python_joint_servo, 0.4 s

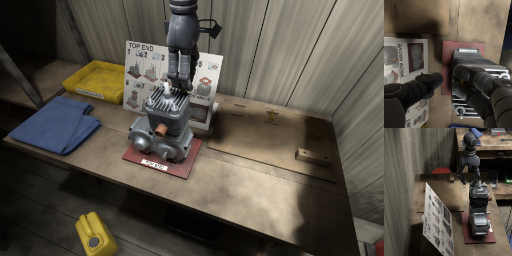R joints 130 9 -104 111 -70 34 21, 589 129 299, 1 -1 -100, -99 14 -1, 14, tips 0 -19 177, 15 18 178, -15 18 178. Torso joints 611. Base. Camera 134 15 606, 66 15 -74, 21 -98 0
arm.servo_j([2.271, 0.160, -1.813, 1.937, -1.215, 0.587, 0.368])
arm.gripper.move(0.014)
arm.move_thumb(0.000, -0.019, 0.177)
arm.move_index(0.015, 0.018, 0.178)
arm.move_middle(-0.015, 0.018, 0.178)
torso.move(0.611)
base.move(0.000, 0.000, 0.000)

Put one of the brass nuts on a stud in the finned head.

arm.servo_j([2.267, 0.186, -1.807, 1.959, -1.224, 0.596, 0.984])
arm.gripper.move(0.013)
arm.move_thumb(0.000, -0.018, 0.176)
arm.move_index(0.015, 0.019, 0.179)
arm.move_middle(-0.015, 0.016, 0.178)
